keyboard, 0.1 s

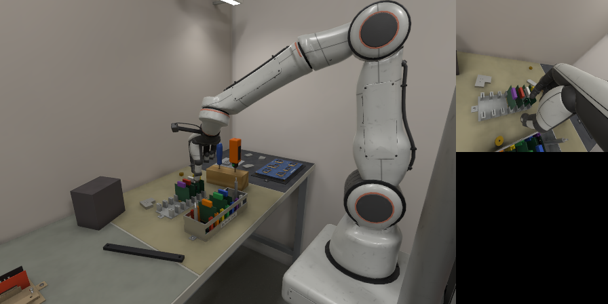R -123 343 832, -12 99 5, -27 -8 96, 27, tips 21 33 177, 21 100 178, 9 62 105, -14 57 94, -30 55 85. Base. Camera 494, 0 30 95, 100 1 0

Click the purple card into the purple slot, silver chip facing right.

> a5 f1 w2 q5 l1 x1
